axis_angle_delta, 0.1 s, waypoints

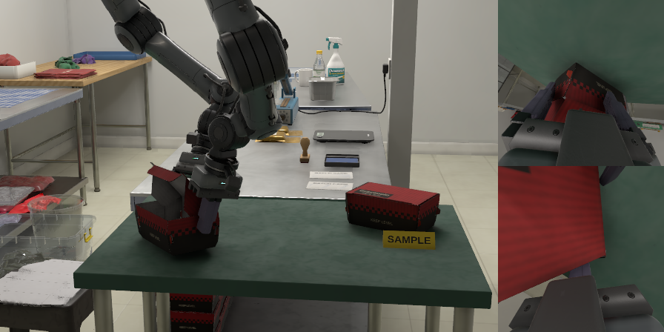R 145 -143 70, -19 20 -96, 98 -7 -20, 0. L 195 18 67, -56 -23 -79, 39 -92 -1, 94. Base. Camera -600 -1349 551, 56 79 -24, 81 -58 -1

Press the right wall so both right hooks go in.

right position: 0.0 0.3 -0.6; rotation: 0.77 -0.37 0.51 0.6; gripper: 0.3
left position: 0.0 -0.2 0.0; rotation: -0.27 0.10 0.96 1.4
base: 0.0 0.0 0.0
